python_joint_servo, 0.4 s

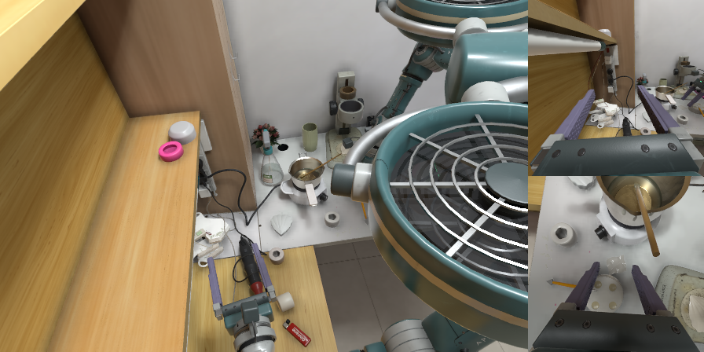R joints 73 62 -132 100 14 -19 -105, 326 -269 48, 43 19 -88, 40 -92 0, 60. L joints 30 25 11 55 105 -78 91, 480 208 291, 57 -83 0, -83 -57 0, 80. Torso joints 617. Camera 250 494 852, 30 -64 -70, -94 -31 -12
right.servo_j([1.276, 1.081, -2.309, 1.744, 0.246, -0.328, -1.829])
right.gripper.move(0.060)
left.servo_j([0.526, 0.440, 0.188, 0.956, 1.838, -1.364, 1.580])
left.gripper.move(0.080)
torso.move(0.617)

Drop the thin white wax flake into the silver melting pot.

right.servo_j([1.182, 1.010, -2.247, 1.633, 0.210, -0.297, -1.783])
